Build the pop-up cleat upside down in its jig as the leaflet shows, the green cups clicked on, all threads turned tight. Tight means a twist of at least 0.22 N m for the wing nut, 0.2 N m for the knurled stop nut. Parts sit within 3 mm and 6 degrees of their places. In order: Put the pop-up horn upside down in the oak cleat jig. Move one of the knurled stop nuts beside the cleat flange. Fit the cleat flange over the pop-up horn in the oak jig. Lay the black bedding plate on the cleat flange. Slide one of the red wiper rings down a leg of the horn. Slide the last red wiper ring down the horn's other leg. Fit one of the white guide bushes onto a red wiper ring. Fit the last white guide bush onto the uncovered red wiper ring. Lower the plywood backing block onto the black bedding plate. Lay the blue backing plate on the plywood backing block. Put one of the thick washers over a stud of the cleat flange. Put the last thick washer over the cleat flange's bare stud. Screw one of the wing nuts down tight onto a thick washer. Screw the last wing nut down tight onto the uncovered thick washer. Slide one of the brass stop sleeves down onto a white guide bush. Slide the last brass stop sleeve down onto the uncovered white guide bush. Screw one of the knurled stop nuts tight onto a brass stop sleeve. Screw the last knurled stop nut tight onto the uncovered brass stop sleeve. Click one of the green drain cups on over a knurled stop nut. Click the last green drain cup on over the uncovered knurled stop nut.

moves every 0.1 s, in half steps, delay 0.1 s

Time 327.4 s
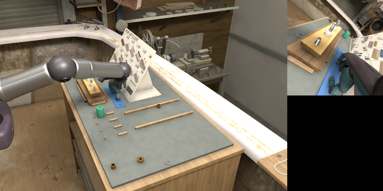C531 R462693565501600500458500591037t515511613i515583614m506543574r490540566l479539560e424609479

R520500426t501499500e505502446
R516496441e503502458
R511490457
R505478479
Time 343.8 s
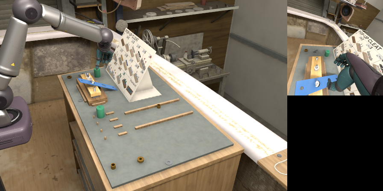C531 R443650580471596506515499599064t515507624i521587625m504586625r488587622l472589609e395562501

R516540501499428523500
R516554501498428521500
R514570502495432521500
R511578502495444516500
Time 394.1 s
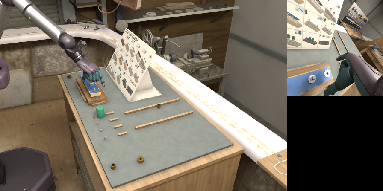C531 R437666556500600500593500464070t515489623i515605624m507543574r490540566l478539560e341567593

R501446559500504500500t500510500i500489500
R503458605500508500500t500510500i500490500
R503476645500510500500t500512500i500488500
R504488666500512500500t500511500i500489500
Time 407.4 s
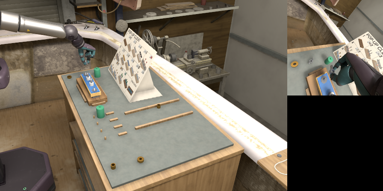C531 R420660607499600500550501586004t515533624i516559625m506545563r490543556l478542551e338581539

R496502495500412500500
R498502497501412502500
R496502498501412502500
R495502496501412502500e567564540
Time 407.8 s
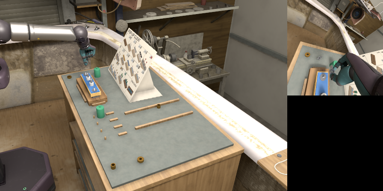C531 R420661606499600500499500600004t515533624i516559625m506545563r490543556l478542551e348594537

R495502496500412500500
R495502496500412500500
R495504496500412500500
R495506496498414501500
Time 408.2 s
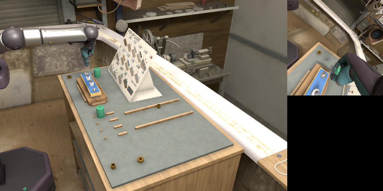C531 R420661605499600500453499588004t515533624i516559625m506545563r490543556l478542551e358603544

R495516496498428501500
R496524498498448501500
R496522498498470501500
hold
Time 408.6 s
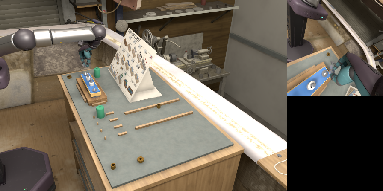C531 R420663605499600500422499562004t515533624i516559625m506545563r490543556l478542551e365608553

R497504500500494500500
hold
hold
hold
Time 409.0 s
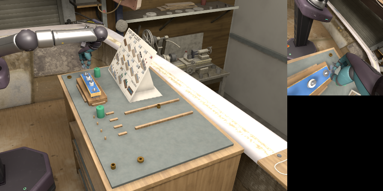C531 R420665604499600500418499557004t515533624i516559625m506545563r490543556l478542551e366609555

hold
hold
R497498502
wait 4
R495510496
R492522493501500502500
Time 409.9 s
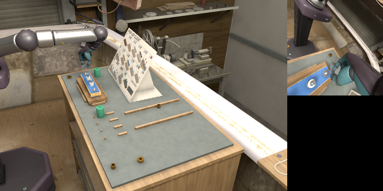C531 R420665605499600500418499557004t515533624i516559625m506545563r490543556l478542551e366609555

R494530492e504524489
R495530494e504520492
R496522498e504516495
R497516500
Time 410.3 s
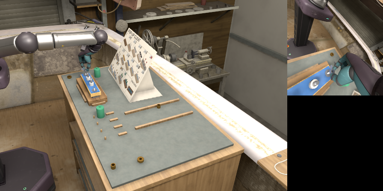C531 R419669604498600500418498557004t515533624i516559625m506545563r490543556l478542551e366612553

R497514500
R498516501
hold
hold
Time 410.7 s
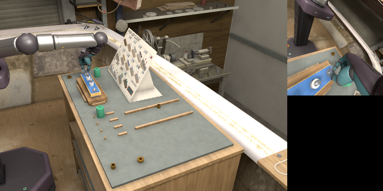C531 R419672604498600500418498557004t515533624i516559625m506545563r490543556l478542551e366613553

R496502501
hold
R497500500
hold
Rt501508498i501492498
Rt500503499i500497499
Rt500499500i500501500
Rt500497500i500503500
Rt500495500i499505500
Rt500485500i499515499m500501503r500498503l501498502
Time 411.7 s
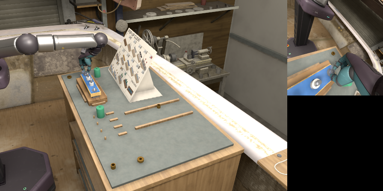C531 R419673604498600500418498557007t515531624i516561626m506545563r490543556l478542551e366613553

Rt500489500i499512500m500499504r500499503l500499503
Rt500494500m500499508r500498506l501498506
Rm500499508r500499505
Rr500500504l500500503
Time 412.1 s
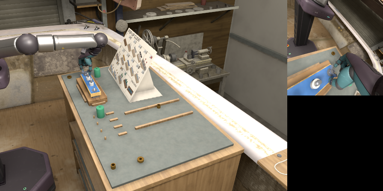C531 R419673604498600500418498557025t515519624i514574626m506544568r490541560l478540555e366613553

Rr500500502l500500502
Rm500500501r500500502
R497496500500506500500m500500501
R497494500500542500500l501500501
R496492498499582498500
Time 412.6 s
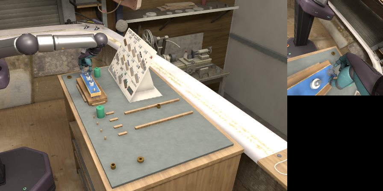C531 R419673604498600500418498557025t515519624i514575626m506543574r490541565l478539559e366613553

R496490495499616498500r500499501e428456399
R494490495499632498500e410440395
R495490496500638497500
R494490499500640497500
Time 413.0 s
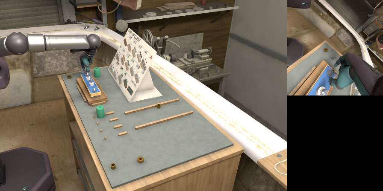C531 R419672603499600500456500590025t515519624i514575626m506543574r490540566l479539560e358607540

R494490499500640497500
R494492495500634497500
R492494489502600499500
R491496482
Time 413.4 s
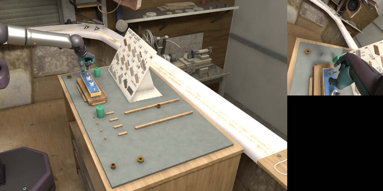C531 R418671603499600499519501598025t515519624i514575626m506543574r490540566l479539560e342591534

R504498475
R519498469
R519498461
R507500452i500499500
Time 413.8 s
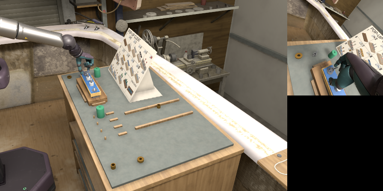C531 R418670600500600500551500586025t515519624i514575626m506543574r490540566l479539560e337584535

R486500451
R467498455
R453498473
R446498490i501496499
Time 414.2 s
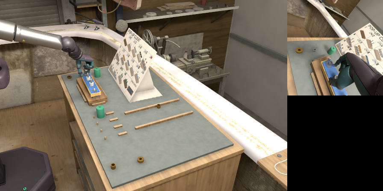C531 R419671594500600500551500586026t515519624i515577626m506543574r490540566l479539560e334585531

R448500514i501495499
R454500532i501495499
R470500547
R488500554500500500500
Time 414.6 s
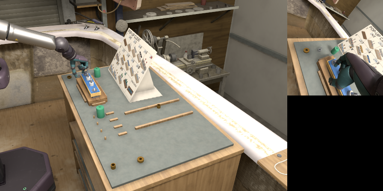C531 R412670592500600500551500586025t515519624i515575625m506543574r490540566l479539560e329582531

R509500553i501500500
R527500547
R543500528i500503501e542518516
R552500509i499505501
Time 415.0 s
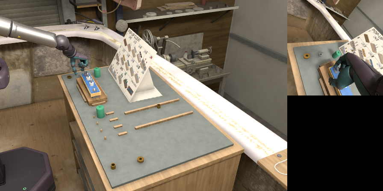C531 R410671600500600500552500586022t515519624i516570624m506543574r490540566l479539560e332580535

R549500486i499506501
R542500469i499506501
R525498454
R508498447i499503500
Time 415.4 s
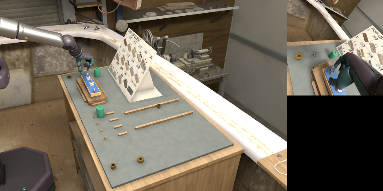C531 R419671601500600500551500586024t515519624i516574626m506543574r490540566l479539560e337584535

R486498448
R467500455i499498499
R453500473i500496500
R444500492i500494500
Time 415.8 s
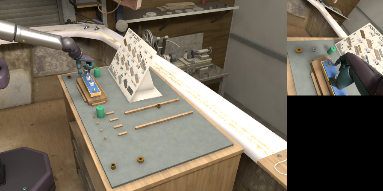C531 R419671593500600500551500586027t515519624i514580626m506543574r490540566l479539560e334586531

R445500513i501493500
R454500532i501492499
R470498547
R488498554i501497500
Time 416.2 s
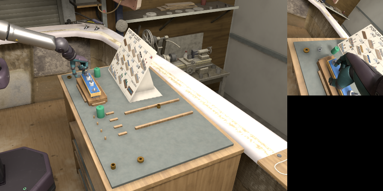C531 R411671593500600500552500586024t515519624i514574625m506543574r490540566l479539560e329582530

R509500553
R526500545
R539500523i500503500
R545500504i500505500
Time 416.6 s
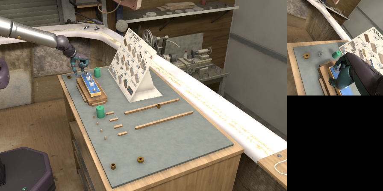C531 R410671600500600500552500586022t515519624i515569625m506543574r490540566l479539560e332581534

R534500495i500507501
R520500493i499507501
Ri499506501
Ri499505500
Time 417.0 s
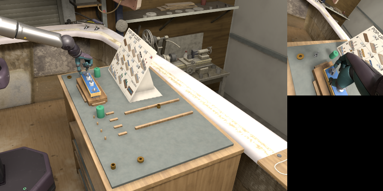C531 R417671601500600500551500586023t515520624i516573625m506543574r490540566l479539560e336583535

hold
Ri499502500
hold
hold
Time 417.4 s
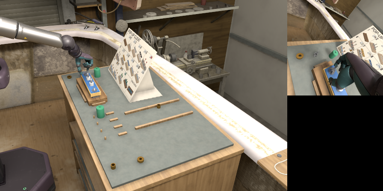C531 R417671601500600500551500586025t515520624i516576625m506543574r490540566l479539560e336583535

Ri498500500
R500498500
R508498491i499499500
R520498480
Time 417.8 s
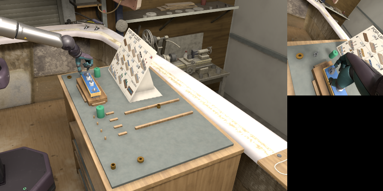C531 R417671601500600500551500586025t515519624i515576626m506543574r490540566l479539560e336583535

R519498466
R510500453
R490500450i500498500
R471500454
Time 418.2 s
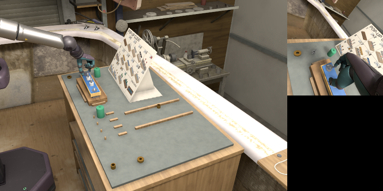C531 R420671598500600500551500586025t515519624i515576626m506543574r490540566l479539560e337585534

R453500470i500496499
R446498488i500495499
R446498510e467482492
R451500528i501496500
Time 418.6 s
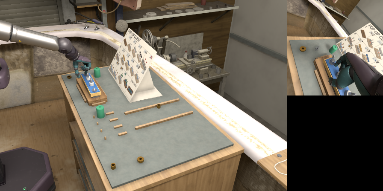C531 R415671591500600500552500586025t515519624i514576625m506543574r490540566l479539560e331584530

R466500545
R484500552
R505500554
R525500547i501501500
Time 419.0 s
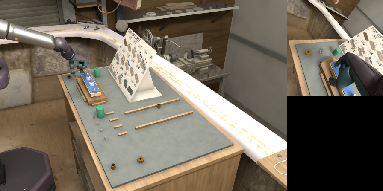C531 R409671596500600500552500586023t515519624i515571625m506543574r490540566l479539560e329581532

R541500532i500503500
R551500515i500504501
R550500493i500506501
R545500474i499506501
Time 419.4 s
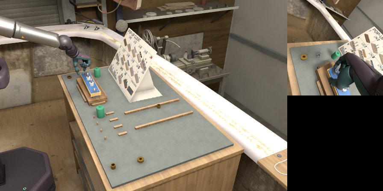C531 R414672602500600500551500586022t515520624i516570625m506543574r490540566l479539560e335582535

R529498456i499505500
R512498446i499504500
R490498446i499501500
R470500453
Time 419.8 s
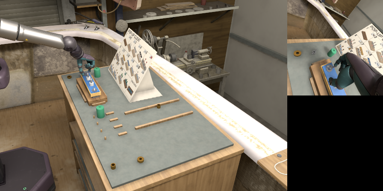C531 R420672597500600500551500586026t515520624i516578626m506543574r490540566l479539560e337586534

R455500469i499496500
R445500486i500495500
R444500509i500493499
R451500528i501493499
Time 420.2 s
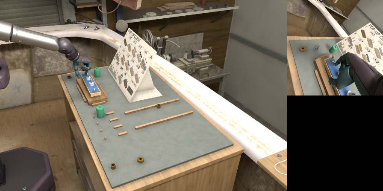C531 R415672591500600500552500586027t515519624i514579626m506543574r490540566l479539560e331584530

R466498545i501494499
R485498554
R505500554i501499500
R525500547i501501501
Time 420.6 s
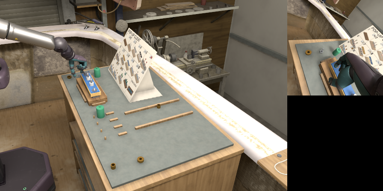C531 R409672596500600500552500586023t515519624i515571624m506543574r490540566l479539560e329581532

R537500527i500503501
R545500507i500504501
R536500495i500506501
hold
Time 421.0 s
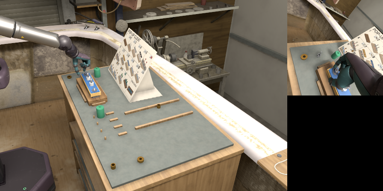C531 R413672602500600500551500586022t515520624i516569625m506543574r490540566l479539560e334582535

R514500502499482498500i499505501
R510498510499460498500i498505500
R510498513500458500500e536556481
R504498509500470500500e526542485
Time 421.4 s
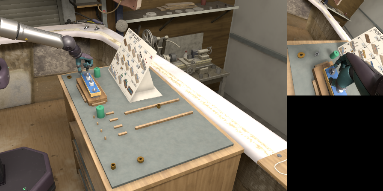C531 R417672602500600500545500589024t515520624i515575626m506543574r490540566l479539560e338585535

Ri500499500e511522492
Ri500498500
hold
hold
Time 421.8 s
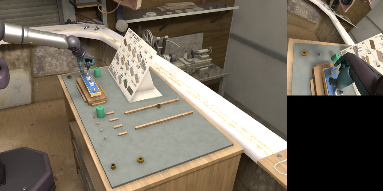C531 R418672603500600500533500594025t515519624i515576626m506543574r490540566l479539560e341591533

R498504501500482500500t500503500i500496500
R498508501500464500500t500505500i500494500
R498512501500450500500i500494500
R497512500500446500500t500504500i500494500
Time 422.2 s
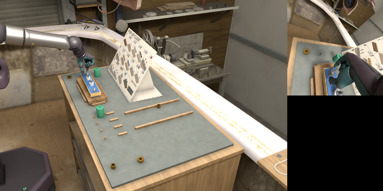C531 R418673603500600499523501597019t515523624i515571626m506543574r490540566l479539560e342593532

R497508500500460500500t500504500i500494500
Rt500504500i500494500
Rt500504500i501494500
R496498501500500500500t500504500i501493500
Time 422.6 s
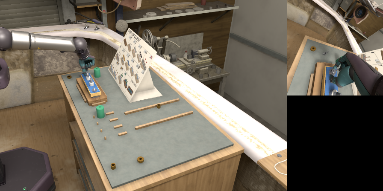C531 R418674602500600500502500600011t515527624i515564626m506543574r490540566l479539560e347600532

R497498500500516500500t500504500i500498499
R498498497500534500500t500504500i500499499
R496498495500554500500t500504500
R496498498500568500500t500501500
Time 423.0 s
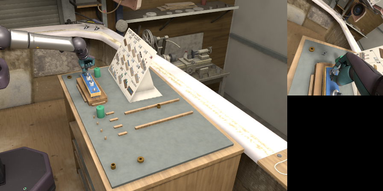C531 R418674603500600500508500600007t515531624i515563626m506544574r490540566l479539560e346598532

R496498498502578499500t501505499i501491498m500500499r500500499l500500499
R496498501502580499500t502512496i502485495m500500497r500500497l500500497
R494498499502582499500t503517494i503481493
R494498499500582500500m500500497r500500497l501500497
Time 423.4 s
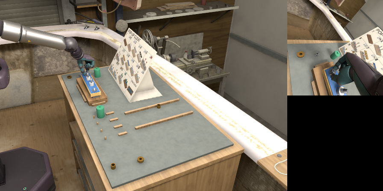C531 R418674602500600500550500587004t514534624i515562625m506544572r490540564l479539558e339587535

R494498499500582500500i503482494m500500497r500500497
R496500501499582498500m500500497r500500497l501501498
R496500501499582498500m500500497r500500497l500500498
R496498501499582498500m500500497r500500497l500500498
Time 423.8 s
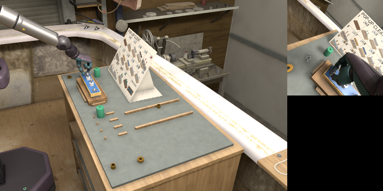C531 R418674603499600500582501557003t513535624i515562625m507544569r490540561l479540555e334572549

R497498500500578500500e475440678
R496498498500572500500t505514495m500500497r500501498l500501498
R496498498500570500500e476474659
R496498498499568498500m500500497
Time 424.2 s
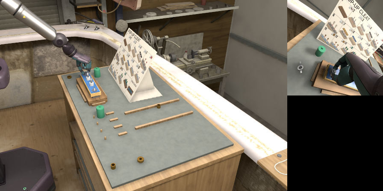C531 R418674603499600500597501524003t512535623i516561625m507544566r490540558l479540553e331561576

R496498501497570500500m500501498r499501499l500501499e477498647
R496498501497574500500
R497496500497578500500
R497496500497580500500t507514496r500502499
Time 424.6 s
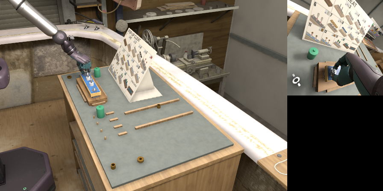C531 R418674603499600501598501482003t511535623i516561625m507545563r490541557l478541551e328560598

R497496500497582500500
R500496500497582500500
R500496500499582498500t510516495
R499498498499576498500
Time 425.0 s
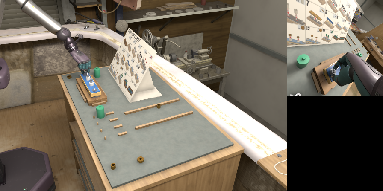C531 R418674603500600500582501443004t509534623i516560625m507545563r490543556l478541551e326564615

R499496498500564500500t513517495
R499496498498544501500
hold
R499498498
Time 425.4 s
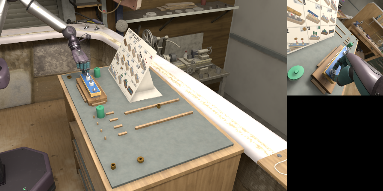C531 R418674603500600500560500420004t509534623i517560625m507545563r490543556l478541551e328569624

hold
Rt514517495
hold
R499498498500504500500
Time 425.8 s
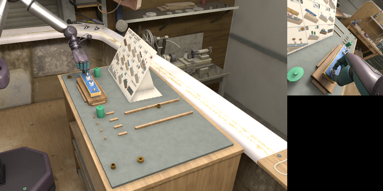C531 R418674603500600500558500419004t509534623i517560625m507545563r490543556l478541551e329569625

R499498498500512500500
R499498498500522500500
R499498498500530500500
R498498497500532500500
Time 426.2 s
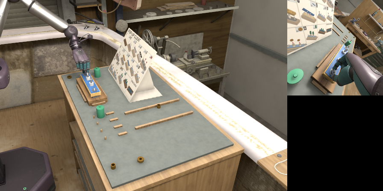C531 R418674603500600500553500415004t509534624i517560625m507545563r490543556l478541551e329570625

R498498497500526500500
hold
hold
hold
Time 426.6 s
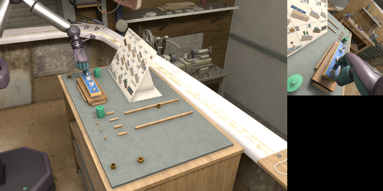C531 R418674603500600500543500410004t509534624i517560625m507545563r490543556l478541551e330572627

hold
R496498498500510500500
R496498498500520500500
R496498498501528502500
R498498497501528502500
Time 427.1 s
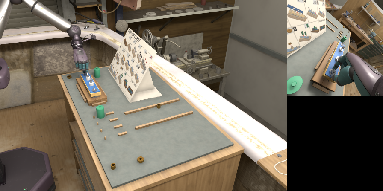C531 R418674603501600500538500408004t509534624i517560625m507545563r490543556l478541551e331573628

R498496497501522502500
hold
hold
hold
